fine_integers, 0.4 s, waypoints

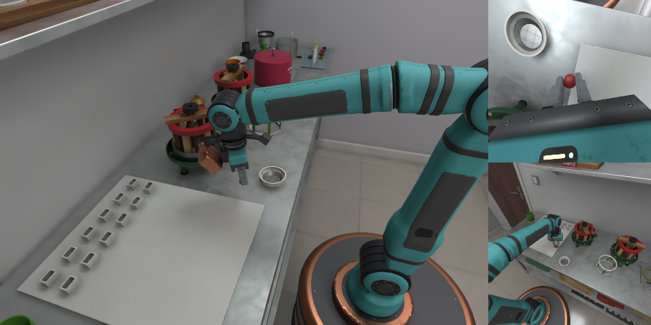R 447 -234 910, -15 4 -99, 16 99 2, 22. Base. Camera 600 414 1499, -18 -76 -62, -97 25 -2
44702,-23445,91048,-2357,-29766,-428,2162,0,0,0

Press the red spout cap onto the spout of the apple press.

38697,-37456,92930,4752,-29767,219,87,10,-15,3
